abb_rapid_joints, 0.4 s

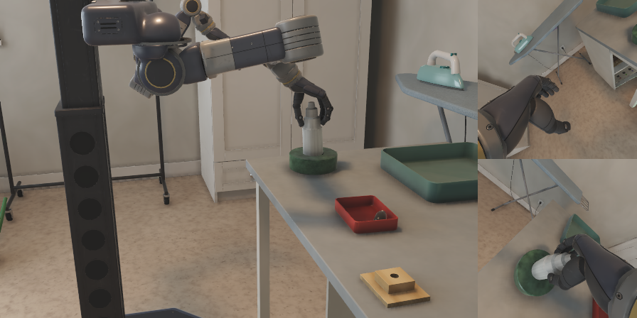R joints 13 101 -100 97 59 -76 90, 508 18 943, 5 0 -100, 100 3 5, 45, tips 14 19 124, 21 78 125, 4 79 125, -12 72 121, -27 74 110. L joints -89 -66 143 109 76 -108 -1, 348 448 1047, 0 0 -100, -100 0 0, 73, tips 15 -3 124, 21 -91 125, 4 -91 125, -12 -92 122, -28 -93 108. Torso joints 524. Base. Camera -3 -1386 1312, 20 93 -31, 98 -21 -2
T_ROB_R: MoveAbsJ [13.1,101.1,-99.8,97.3,58.8,-75.7,90.3], vmax, fine, tool0;
T_ROB_R: g_MoveTo 44.9;
T_ROB_R: Set_thumb [14.5,18.8,124.2];
T_ROB_R: Set_index [21.1,78.2,125.3];
T_ROB_R: Set_middle [4.1,79.1,125.4];
T_ROB_R: Set_ring [-12.2,72.2,121.3];
T_ROB_R: Set_little [-27.5,74.0,109.5];
T_ROB_L: MoveAbsJ [-89.4,-65.7,143.1,109.3,75.9,-108.5,-0.8], vmax, fine, tool0;
T_ROB_L: g_MoveTo 73.2;
T_ROB_L: Set_thumb [14.7,-2.9,124.2];
T_ROB_L: Set_index [20.9,-91.3,125.3];
T_ROB_L: Set_middle [4.2,-90.9,125.2];
T_ROB_L: Set_ring [-12.3,-92.3,121.5];
T_ROB_L: Set_little [-27.9,-93.1,107.8];
Set_torso [523.5];
Set_base [0.0,0.0,0.0];

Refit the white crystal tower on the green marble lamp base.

T_ROB_R: MoveAbsJ [13.0,100.8,-99.8,96.6,59.3,-75.7,89.5], vmax, fine, tool0;
T_ROB_R: g_MoveTo 30.0;
T_ROB_R: Set_thumb [16.5,50.7,114.3];
T_ROB_R: Set_index [20.2,57.6,121.2];
T_ROB_R: Set_middle [4.3,66.8,122.3];
T_ROB_R: Set_ring [-12.3,72.5,121.3];
T_ROB_R: Set_little [-27.4,73.8,109.5];
T_ROB_L: g_MoveTo 73.7;
T_ROB_L: Set_thumb [14.8,-2.6,124.2];
T_ROB_L: Set_index [20.9,-91.5,125.3];
T_ROB_L: Set_middle [4.2,-91.1,125.2];
T_ROB_L: Set_ring [-12.4,-92.1,121.5];
T_ROB_L: Set_little [-28.1,-93.7,107.5];
Set_base [-0.1,0.0,0.0];
